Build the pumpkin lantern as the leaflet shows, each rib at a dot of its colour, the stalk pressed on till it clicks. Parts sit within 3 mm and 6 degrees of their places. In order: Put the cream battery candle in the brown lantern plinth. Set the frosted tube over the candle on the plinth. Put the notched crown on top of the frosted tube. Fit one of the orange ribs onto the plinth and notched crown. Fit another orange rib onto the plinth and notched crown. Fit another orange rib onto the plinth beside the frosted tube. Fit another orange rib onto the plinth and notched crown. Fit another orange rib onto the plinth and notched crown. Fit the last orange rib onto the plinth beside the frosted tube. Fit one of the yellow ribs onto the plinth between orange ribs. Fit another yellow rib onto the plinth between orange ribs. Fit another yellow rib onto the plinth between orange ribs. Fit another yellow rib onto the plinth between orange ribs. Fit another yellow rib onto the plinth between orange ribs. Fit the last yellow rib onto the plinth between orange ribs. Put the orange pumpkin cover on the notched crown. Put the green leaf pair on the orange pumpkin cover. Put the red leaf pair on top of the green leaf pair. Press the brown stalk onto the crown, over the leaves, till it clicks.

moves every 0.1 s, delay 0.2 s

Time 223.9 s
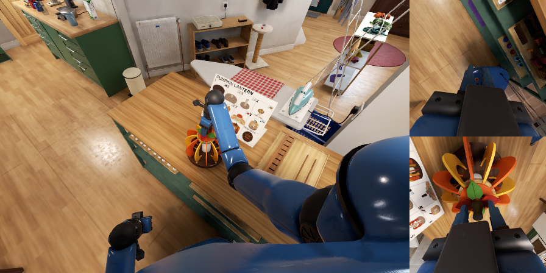C553 R501669388485599509452500412048e533636310 L438699288495593537599500515021e454644187

R498476499
R486473497504500501500
R473472494508500503500
R464475490511501504500
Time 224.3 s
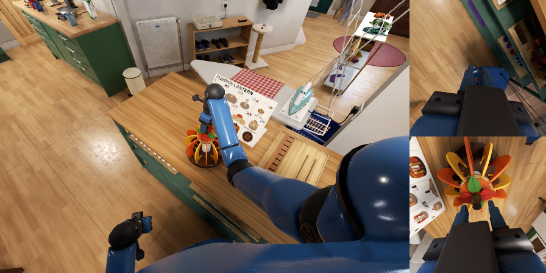C553 R498659387484598511452502412048e531635312 L438699287495593537599500515021e453644187

R459478488512501504500
R461483488511500504500
R467487490509500504500
R481493495505501502500
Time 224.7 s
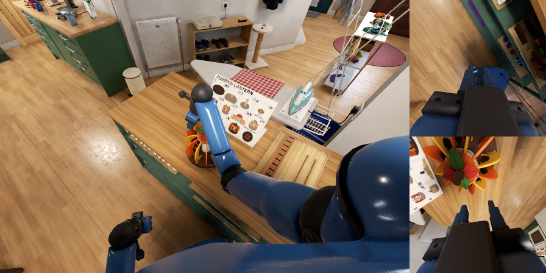C552 R481650383478594528451514414048e526637306 L438699288495593537599500515021e454644187

hold
hold
R501500500
hold
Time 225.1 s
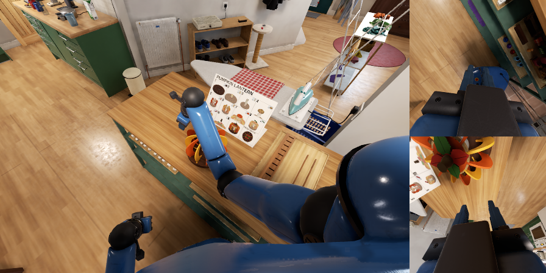C553 R476648381477592532450517415048e524637304 L438699288495593537599500515021e454644187

hold
hold
hold
hold
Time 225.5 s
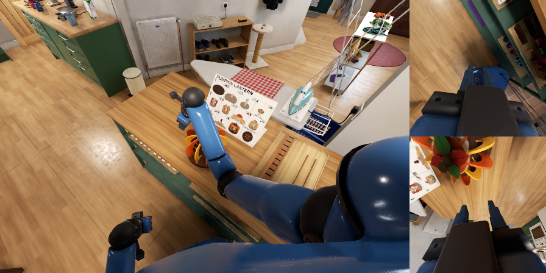C552 R477648381477592532450517415048e524637304 L438699288495593537599500515021e454644187

hold
hold
hold
hold
hold
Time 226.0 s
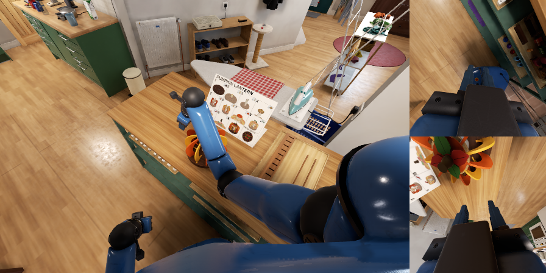C553 R477648381477592532450517415048e524637304 L438699288495593537599500515021e453644187

hold
hold
hold
hold
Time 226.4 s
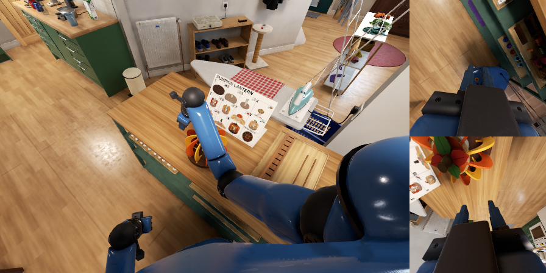C552 R477648381477592532450517415048e524637304 L438699288495593537599500515021e454644187

done
